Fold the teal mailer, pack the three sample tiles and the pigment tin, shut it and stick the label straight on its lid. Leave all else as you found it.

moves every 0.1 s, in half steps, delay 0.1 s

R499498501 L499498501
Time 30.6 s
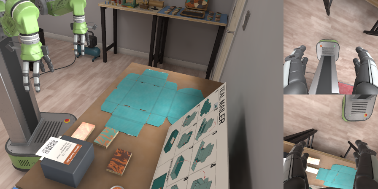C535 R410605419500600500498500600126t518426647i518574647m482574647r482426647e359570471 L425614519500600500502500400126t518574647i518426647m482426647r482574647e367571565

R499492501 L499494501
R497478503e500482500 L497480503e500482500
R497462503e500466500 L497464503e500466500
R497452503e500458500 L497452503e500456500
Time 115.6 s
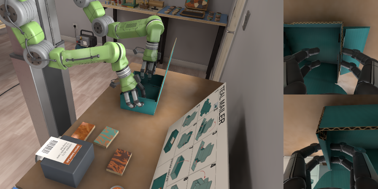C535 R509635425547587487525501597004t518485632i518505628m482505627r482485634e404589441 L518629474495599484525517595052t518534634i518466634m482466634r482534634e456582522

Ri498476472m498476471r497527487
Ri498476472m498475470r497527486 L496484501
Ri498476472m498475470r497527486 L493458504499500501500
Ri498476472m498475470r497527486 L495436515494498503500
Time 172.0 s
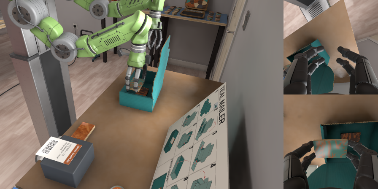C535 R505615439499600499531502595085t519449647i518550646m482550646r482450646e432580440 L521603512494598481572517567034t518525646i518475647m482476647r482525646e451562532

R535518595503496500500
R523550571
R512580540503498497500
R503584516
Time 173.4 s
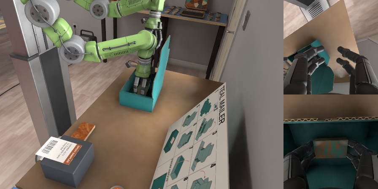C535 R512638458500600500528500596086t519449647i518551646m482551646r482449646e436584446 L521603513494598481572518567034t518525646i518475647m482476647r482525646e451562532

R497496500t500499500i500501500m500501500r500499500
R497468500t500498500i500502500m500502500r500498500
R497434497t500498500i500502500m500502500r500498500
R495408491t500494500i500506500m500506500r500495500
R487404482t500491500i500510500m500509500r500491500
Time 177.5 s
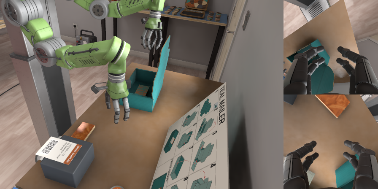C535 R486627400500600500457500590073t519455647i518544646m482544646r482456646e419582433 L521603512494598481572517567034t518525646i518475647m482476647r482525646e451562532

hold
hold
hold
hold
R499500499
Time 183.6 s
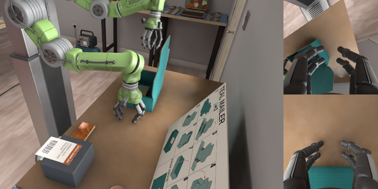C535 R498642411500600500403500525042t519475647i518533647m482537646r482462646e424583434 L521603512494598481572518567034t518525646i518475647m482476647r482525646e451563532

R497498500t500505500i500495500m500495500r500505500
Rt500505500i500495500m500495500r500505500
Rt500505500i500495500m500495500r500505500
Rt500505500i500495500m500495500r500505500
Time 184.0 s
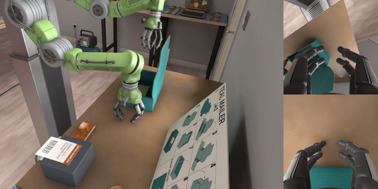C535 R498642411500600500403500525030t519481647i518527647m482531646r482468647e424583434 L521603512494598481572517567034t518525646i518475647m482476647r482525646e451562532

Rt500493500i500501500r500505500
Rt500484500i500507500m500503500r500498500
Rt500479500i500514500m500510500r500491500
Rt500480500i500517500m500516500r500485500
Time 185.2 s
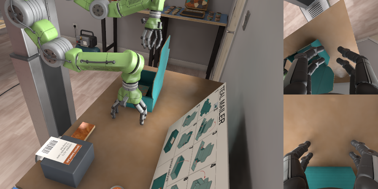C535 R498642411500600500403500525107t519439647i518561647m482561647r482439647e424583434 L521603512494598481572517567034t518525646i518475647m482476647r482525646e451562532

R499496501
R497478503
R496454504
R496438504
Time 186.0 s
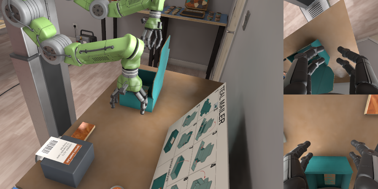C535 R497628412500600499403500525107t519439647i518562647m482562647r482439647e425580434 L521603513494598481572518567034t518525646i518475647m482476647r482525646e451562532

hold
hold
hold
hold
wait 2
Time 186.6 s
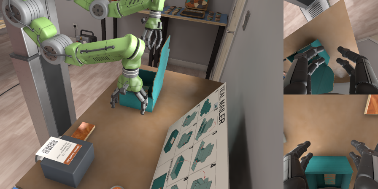C535 R498628411500600500403500525107t519439647i518562647m482562647r482439647e425580434 L521603512494598481572517567034t518525646i518475647m482476647r482525646e451562532

R496498501
hold
hold
hold
R497526500500508500500t500506500i500496500m500496500r500504500
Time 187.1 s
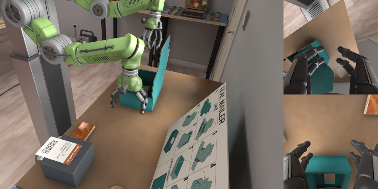C535 R497628412500600500403500525107t519439647i518562647m482562647r482439647e425580434 L521603512494598481572517567034t518525646i518475647m482476647r482525646e451562532

R496550501500514500500
R497556503500512500500m500496500
R499550501i500496500m500496500r500504500
R497538500i500496500m500496500r500504500
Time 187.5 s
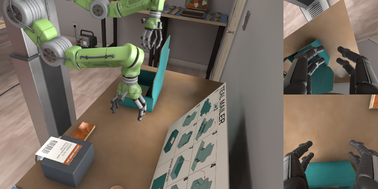C535 R497638412499600500405499532098t519444647i518558647m482558647r482442647e424582434 L521603512494598481572517567034t518525646i518475647m482476647r482525646e451562532

R497524500t500501500i500496500m500496500r500504500
R497512500t500502500i500496500m500496500r500504500
Rt500503500i500496500m500496500r500504500
R496506501t500503500i500496500m500495500r500505500
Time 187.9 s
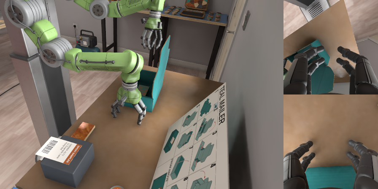C535 R497642412500600500405500532092t519446647i518554647m482554647r482446647e424583434 L521603512494598481572517567034t518525646i518475647m482476647r482525646e451562532

Rt500503500i500496500m500495500
Rt500503500i500495500r500505500
Rt500503500i500495500m500495500r500506500
Ri500495500m500494500
Rt500502499i500494500r500506500
Rt500502500m500494501r500506501
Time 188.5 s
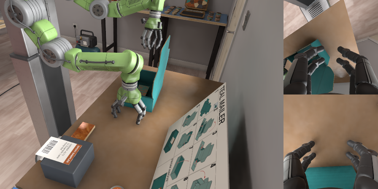C535 R497642412500600500405500532084t519451647i518551646m482550646r482449646e424584434 L521603513494598481572518567034t518525646i518475647m482476647r482525646e451563532

Rt500502500i500494501m500494501r500506501
Rt500502500i500494500r500506500
Rt500502500i500495500r500506500
Rt500503500i500495500m500495500r500506500
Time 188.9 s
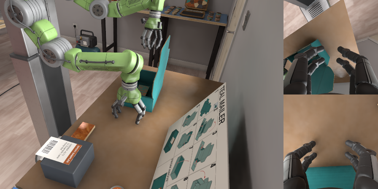C535 R497642412500600500405500532077t519453647i518546646m482548646r482452646e424583434 L521603513494598481572517567034t518525646i518475647m482476647r482525646e451563532

Ri500495500m500495500r500506500
R497506500t500502500i500495500r500506501
Rt500503500m500495500
Rt500505500i500495501m500494501r500506501
R496506501500500500500i500495500
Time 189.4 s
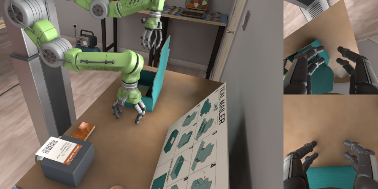C535 R497642412500600500405500532069t519456647i518541646m482546646r482455646e424583434 L521603513494598481572518567034t518525646i518475647m482476647r482525646e451563532

Rt500505500i500495500m500495500
Rt500505500i500495500m500495500r500505500
Rt500505500i500495500r500505500
Rt500505500i500495500m500495500
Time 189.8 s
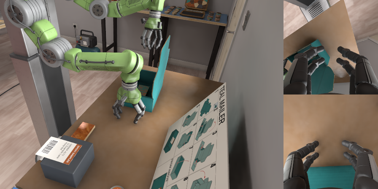C535 R497642412500600500405500532059t519462647i518537646m482543646r482457647e424584434 L521603513494598481572517567034t518525646i518475647m482476647r482525646e451563532

Rt500505500m500495500r500505500
R499500499500500500500t500505500i500495500m500495500r500505500
Rt500505500i500495500m500495500
Rt500505500i500495500m500495500r500505500
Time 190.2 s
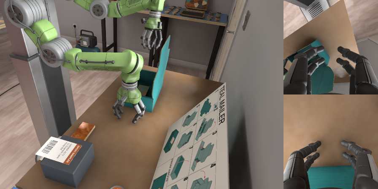C535 R497642412500600500405500532049t519468647i518534646m482540646r482460647e424584434 L521603513494598481572517567034t518525646i518475647m482476647r482525646e451563532

Rt500505500i500495500m500495500r500505500
R497500503t500505500i500495500m500495500r500505500
R497498500t500505500i500495500m500495500r500505500
Rt500505500i500495500m500495500r500505500
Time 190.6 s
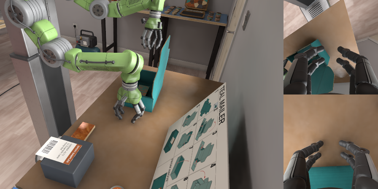C535 R498642412500600500405500532038t519474647i518528646m482535646r482465647e424584434 L521603512494598481572517567034t518525646i518475647m482476647r482525646e451562532

Rt500505500i500495500m500495500r500505500
Rt500505500i500495500m500495500r500505500
Rt500493500i500504500m500498500r500503500
Rt500486500i500511500m500505500r500496500
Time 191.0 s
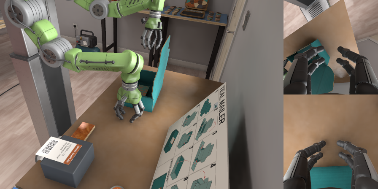C535 R498642411500600500405500532026t519481647i518523646m482529646r482470647e424583434 L521603512494598481572517567034t518525646i518475647m482476647r482525646e451562532

Rt500480500i500517500m500511500r500489500
Rt500481500i500519500m500516500r500484500
Rt500481500i500519500m500518500r500482500
Rt500482500i500519500m500519500r500481500
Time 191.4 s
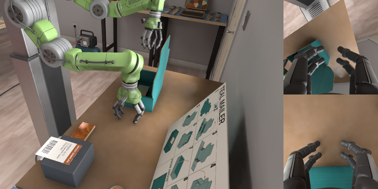C535 R497642411500600500405500532059t519462647i518537647m482537647r482463647e424583434 L521603512494598481572517567034t518525646i518475647m482476647r482525646e451562532

Rt500482500i500519500m500519500r500481500
Rm500514500
hold
hold
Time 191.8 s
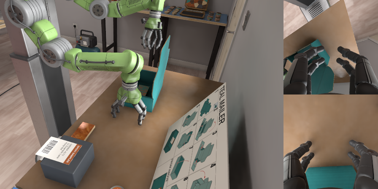C535 R498642411500600500405500532103t519440647i518559647m482559647r482441647e424583434 L521603512494598481572517567034t518525646i518475647m482476647r482525646e451562532

hold
hold
R499496501
R497474503
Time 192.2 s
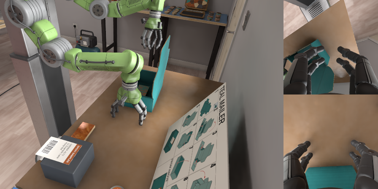C535 R497642411500600500405500532107t519438647i518561647m482562647r482439647e424583434 L521603512494598481572517567034t518525646i518475647m482476647r482525646e451562532

R494450503
R496436501
R499436501
R499458501
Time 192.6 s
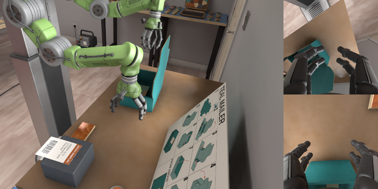C535 R497631412501600500405501532107t519438647i518561647m482562647r482439647e424581434 L521603512494598481572518567034t518525646i518475647m482476647r482525646e451562532

hold
hold
hold
hold
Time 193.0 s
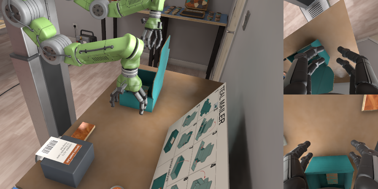C535 R497628412500600500405500532107t519438647i518561647m482562647r482439647e425580434 L521603512494598481572518567034t518525646i518475647m482476647r482525646e451562532

hold
R501524499500486500500t500507500i500496500m500496500r500504500
R506550497500474500500
R504558499500480500500i500496500m500496500r500504500
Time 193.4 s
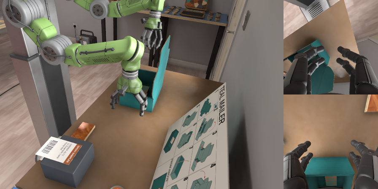C535 R498633411499600500403499523100t519443647i518559647m482559647r482441647e425581434 L521603513494598481572517567034t518525646i518475647m482476647r482525646e451562532

R500552500t500501500i500495500m500496500r500504500
R499538501m500496500r500504500
R497522500t500500499i500495500m500496500r500504500
R497510500t500502500i500495500m500496500r500504500
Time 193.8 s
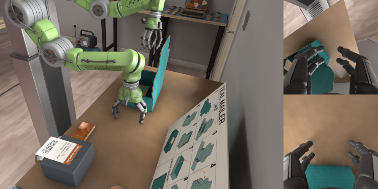C535 R498641411499600500402499520095t519444647i518555647m482556647r482445647e425583434 L521603512494598481572517567034t518525646i518475647m482476647r482525646e451562532

R497504500t500503500i500495500m500496500r500504500
R497504500t500503500i500495500m500495500r500505500
R499506501t500503500i500495500m500495500r500505500
Rt500503500i500495500m500495500r500505500
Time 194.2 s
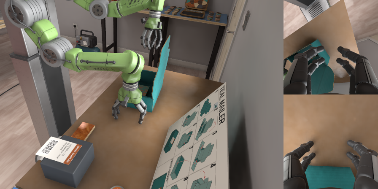C535 R498642411500600500402500520088t519448647i518551646m482553646r482447646e425583434 L521603513494598481572517567034t518525646i518475647m482476647r482525646e451562532

Rt500503500i500494500m500494500r500506500
Rt500503500
Rt500503500i500494501m500494501r500506501
Ri500494501m500494501r500506501
Rt500502500r500506501
Rt500502500i500495500m500495500
Rt500503500i500495500m500495500r500505500
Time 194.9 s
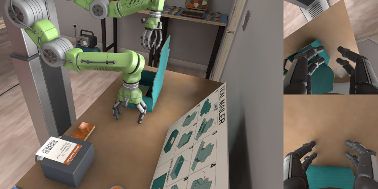C535 R498642411500600500402500520078t519453647i518547647m482548647r482452647e425583434 L521603513494598481572517567034t518525646i518475647m482476647r482525646e451563532

Rm500495500
Rt500502500i500495500m500495500r500505500
Rt500503500i500495500m500495500r500505500
Rt500504500i500495500m500495500r500505500
Rt500504500i500495500m500495500r500505500
Rt500505500i500495500m500495500r500505500
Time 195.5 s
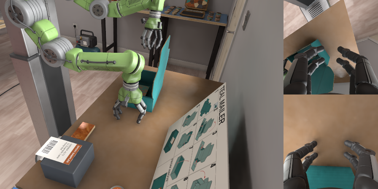C535 R498642411500600500402500520070t519457647i518543646m482545646r482454646e425583434 L521603513494598481572517567034t518525646i518475647m482476647r482525646e451563532

Rt500505500i500495500m500495500r500506500
Rt500505500i500495500m500495500
Rt500505500i500495501m500495501r500505501
Rt500505500m500495501r500505501
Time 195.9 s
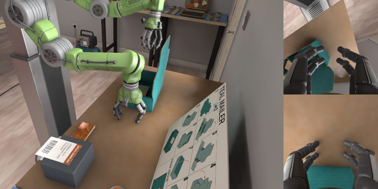C535 R498642411500600500402500520062t519463647i518541646m482542646r482457646e425583434 L521603513494598481572517567034t518525646i518475647m482476647r482525646e451563532

Rt500505500i500495501m500495501
R499500499t500505500i500495500m500495500r500505500
Rt500505500m500495500r500505500
Rt500505500i500495500m500495500r500505500
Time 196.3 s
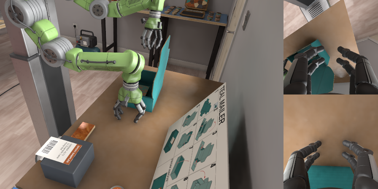C535 R498642411500600500402500520053t519469647i518538647m482539647r482460647e425583434 L521603513494598481572517567034t518525646i518475647m482476647r482525646e451563532

Rt500505500i500495500m500495500r500505500
Rt500505500i500495500m500495500r500505500
Rt500505500i500495500m500495500r500505500
R499498501t500505500i500495500m500495500r500505500
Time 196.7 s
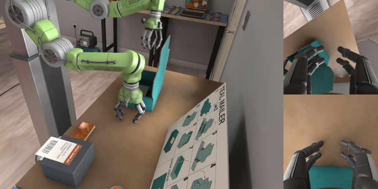C535 R499642411500600500402500520042t519475647i518533647m482534647r482465647e425583434 L521603512494598481572518567034t518525646i518475647m482476647r482525646e451562532

R500498500t500505500i500495500m500495500r500505500
Rt500505500i500494500m500494500r500505500
Rt500505500i500494500m500494500r500505500
Rt500505500i500494500m500494500r500505500
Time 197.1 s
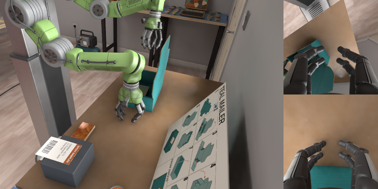C535 R499642411500600500402500520030t519482647i518527647m482529647r482471647e425583434 L521603512494598481572517567034t518525646i518475647m482476647r482525646e451562532

Rt500505500i500494500m500494500r500505500
Rt500488500i500503500m500502500r500499500
Rt500481500i500510500m500509500r500493500
Rt500477500i500517500m500515500r500486500
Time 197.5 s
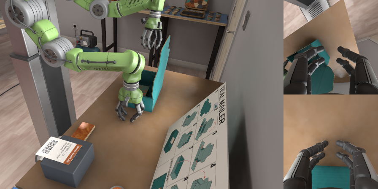C535 R499642411500600500402500520021t519485647i518521647m482523647r482475647e425583434 L521603512494598481572517567034t518525646i518475647m482476647r482525646e451562532

Rt500480500i500519500m500518500r500483500
Rt500482500i500519500m500519500r500481500
Rt500482500i500519500m500520500r500481500
Rt500482499i500519499m500519499r500481499
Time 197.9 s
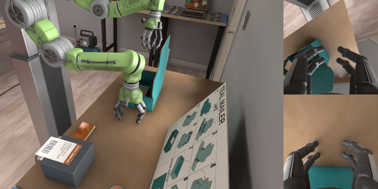C535 R499642411500600500402500520068t519458647i518541647m482541647r482458647e425583434 L521603512494598481572517567034t518525646i518475647m482476647r482525646e451562532

Rt500486499i500515499m500515499r500485499
hold
Rr500496500
hold
